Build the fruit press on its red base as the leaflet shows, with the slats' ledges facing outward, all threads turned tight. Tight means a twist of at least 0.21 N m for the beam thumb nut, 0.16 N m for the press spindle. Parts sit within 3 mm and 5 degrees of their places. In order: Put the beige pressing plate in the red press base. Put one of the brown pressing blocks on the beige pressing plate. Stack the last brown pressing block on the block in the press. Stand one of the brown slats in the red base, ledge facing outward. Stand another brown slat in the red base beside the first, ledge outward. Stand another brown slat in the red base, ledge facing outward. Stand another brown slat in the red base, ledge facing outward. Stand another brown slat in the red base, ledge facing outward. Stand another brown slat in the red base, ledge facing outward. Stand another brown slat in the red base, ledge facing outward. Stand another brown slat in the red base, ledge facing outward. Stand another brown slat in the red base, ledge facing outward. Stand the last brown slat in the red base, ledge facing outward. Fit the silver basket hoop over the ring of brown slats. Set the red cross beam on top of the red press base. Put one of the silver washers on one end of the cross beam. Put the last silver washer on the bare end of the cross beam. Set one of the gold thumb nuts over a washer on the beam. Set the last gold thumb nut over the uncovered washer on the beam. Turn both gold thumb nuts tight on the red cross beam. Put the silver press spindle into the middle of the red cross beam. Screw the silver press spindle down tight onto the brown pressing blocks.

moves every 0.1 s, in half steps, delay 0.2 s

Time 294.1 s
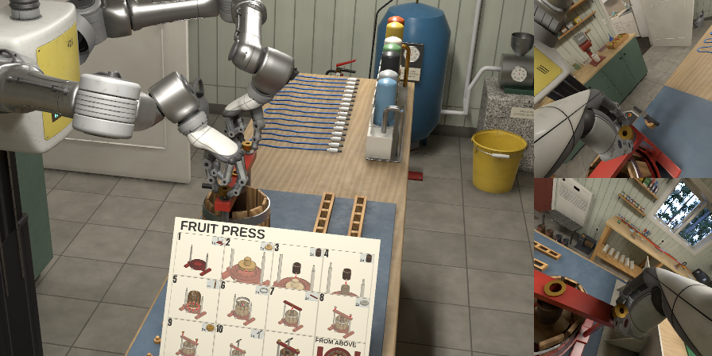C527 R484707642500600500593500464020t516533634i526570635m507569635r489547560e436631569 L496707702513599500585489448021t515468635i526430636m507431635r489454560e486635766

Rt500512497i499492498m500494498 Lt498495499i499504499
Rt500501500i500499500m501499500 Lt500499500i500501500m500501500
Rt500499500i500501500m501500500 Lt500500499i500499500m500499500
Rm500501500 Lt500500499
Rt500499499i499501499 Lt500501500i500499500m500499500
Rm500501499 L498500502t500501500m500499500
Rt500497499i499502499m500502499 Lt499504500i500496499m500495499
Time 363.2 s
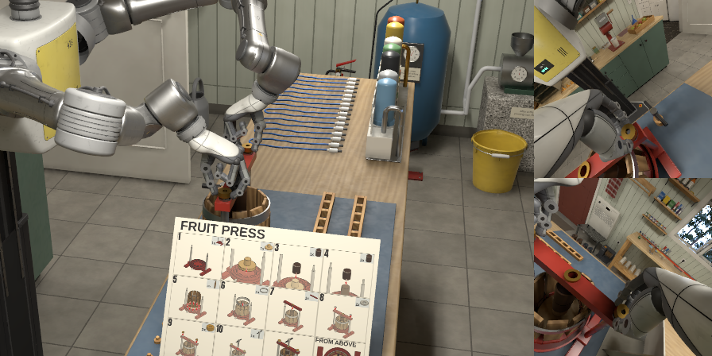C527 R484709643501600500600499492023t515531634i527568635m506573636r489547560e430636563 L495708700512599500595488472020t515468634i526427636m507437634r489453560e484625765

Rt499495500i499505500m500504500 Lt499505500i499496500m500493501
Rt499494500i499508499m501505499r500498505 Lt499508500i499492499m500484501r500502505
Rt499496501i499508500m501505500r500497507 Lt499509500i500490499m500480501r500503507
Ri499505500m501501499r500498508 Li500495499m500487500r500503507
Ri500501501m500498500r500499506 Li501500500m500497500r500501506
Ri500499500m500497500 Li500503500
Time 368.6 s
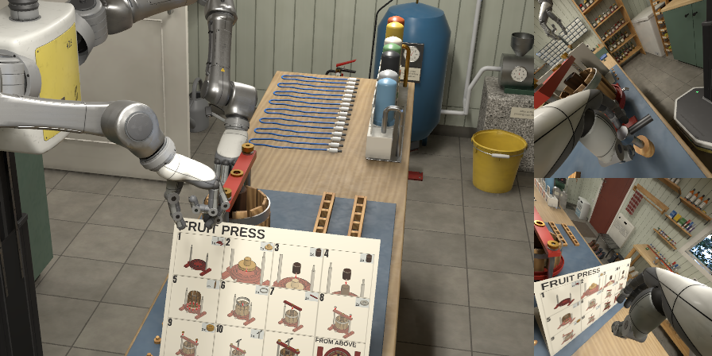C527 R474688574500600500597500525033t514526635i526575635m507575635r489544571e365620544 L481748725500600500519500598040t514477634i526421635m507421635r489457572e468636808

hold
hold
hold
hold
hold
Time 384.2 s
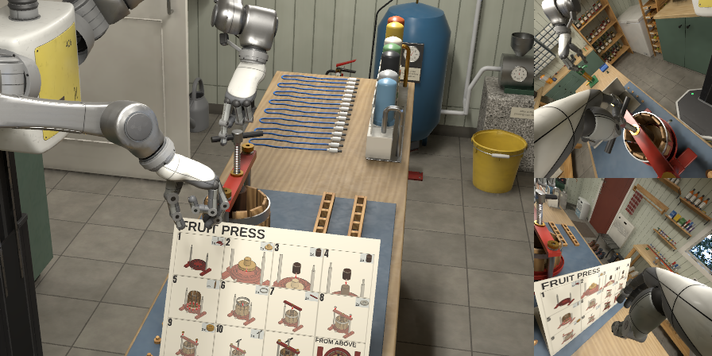C527 R473688573500600500597500525033t514526635i526575635m507575635r489544571e365620544 L489687684507598516534482593000t527415602i530381631m506456570r490460563e471600778

L572502547i501501501e512532518
L585502506e526534479
L580502470i500502501e535530448
L553500437i499502501e536522426
L520498417e529510419
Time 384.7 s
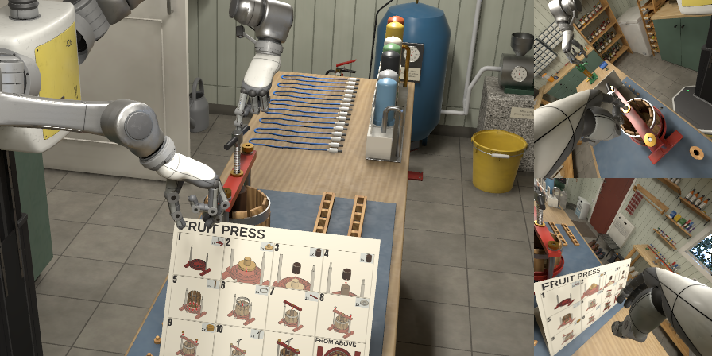C527 R474688574500600500597500525033t514526635i526575635m507575635r489544571e365620544 L505688696506599516534483593000t527415602i532380631m506456570r490460563e474607780

L478500417e517496429
L442498434e505484450
L419498469e491474483
L409500505i500498499e482468512
L421500546e477474541
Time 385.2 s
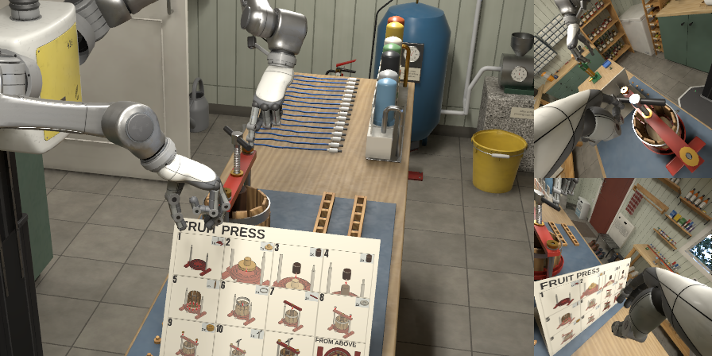C527 R474689573500600500597500525033t514526635i526575635m507575635r489544571e365620544 L503688677506598517534482592000t527415602i531383632m506456570r490460563e477604767

L445500574i500498499e476486564
L487502588e480504573
L523502587i501500500e486520566
L557502564e501532538
L579502531e517536503
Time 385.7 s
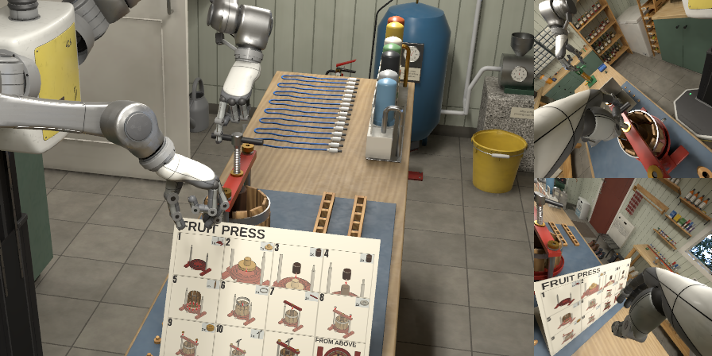C527 R473688574500600500597500525033t514526635i526575635m507575635r489544571e365620544 L490689691507598516534483593000t527415602i531380630m506456570r490460563e470601783

L584500490i500502501e532532463
L573502455e537528438
L541500427i499502501e534518422
L504500414e525506420
L460498422i499500500e510490437
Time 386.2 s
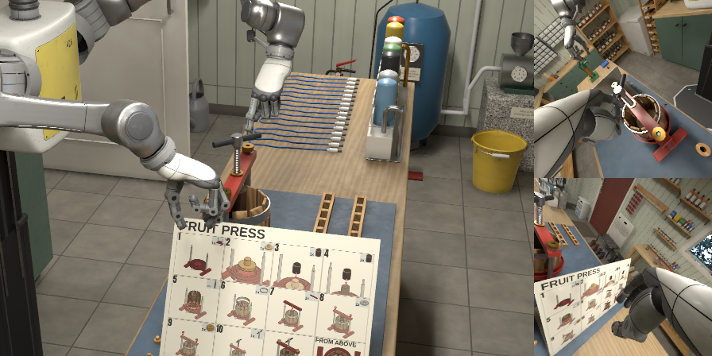C527 R474688574500600500597500525033t514526635i526575635m507575635r489544571e365620544 L509690691505599516534483593000t527415602i532382631m506456570r490460563e477608774

L430498446i499499500e499478462
L413498484e487470494
L413500523i500498499e480468522
L432502560
L461500581
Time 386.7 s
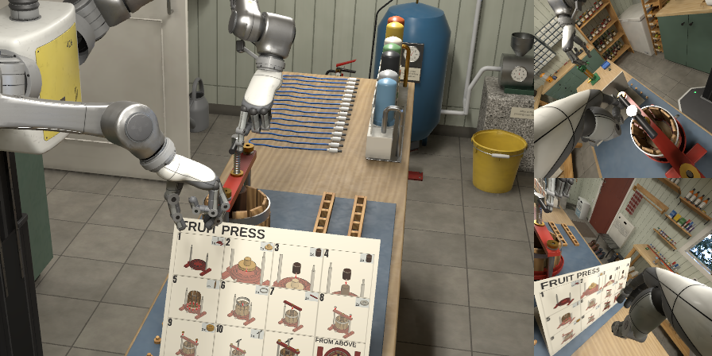C527 R474689573500600500597500525033t514526635i526575635m507575635r489544571e365620544 L496690677506598517534482592000t527415602i530382632m506456570r490460563e475601768

L503502587i501499500
L538502580i501500500e493524556
L569502552e507528523
L583500516i500502501e522532488
L578502473i500502501e533532451
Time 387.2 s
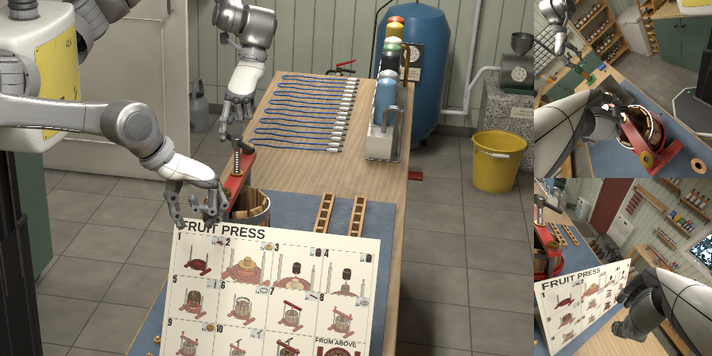C527 R474688574500600500597500525033t514526635i526575635m507575635r489544571e365620544 L495690696506599516534483593000t527415602i531379630m506456570r490460563e471603784

L562500441i500502501e537526428
L525500422e529514421
L486500415i499501500e520500425
L446500433i499500500e506486446
L421498460i499499499e493474473
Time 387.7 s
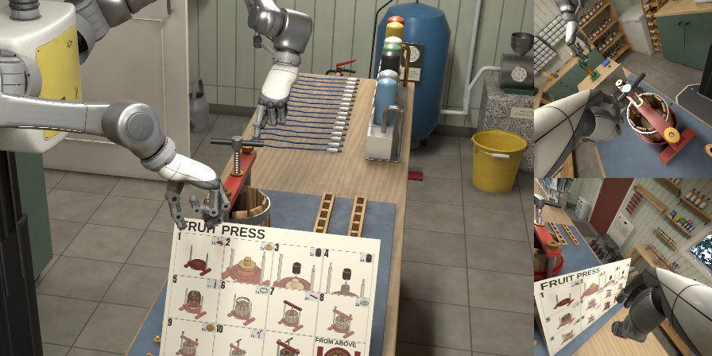C527 R474689573500600500597500525033t514526635i526575635m507575635r489544571e365620544 L510691684505598517534483592000t527415602i532383632m506456570r490460563e478608768

L413498501i500498499e483468505
L417500536i500497499e478470533
L444500570e477482560
L474502587e479498571
L500500575i501500500
